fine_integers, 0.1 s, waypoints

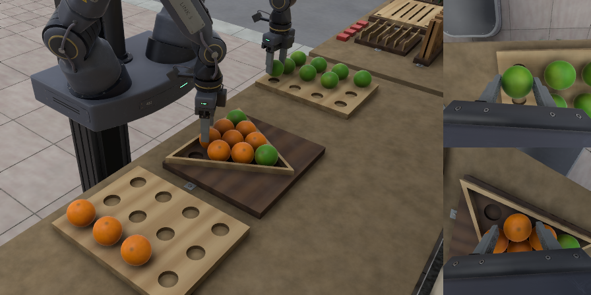R 362 -56 71, 0 0 -100, -51 86 0, 67. L 300 375 71, 0 0 -100, 10 99 0, 56. Base. Camera 952 -806 701, -48 66 -58, 79 61 3
36214,-5640,7118,-8263,30299,-35,6717,29998,37484,7123,1574,31368,-19,5554,0,0,0

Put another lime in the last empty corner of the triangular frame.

36933,-11417,10295,-8309,30238,-28,6978,30905,30963,10362,-656,31406,-43,5259,61,49,-11
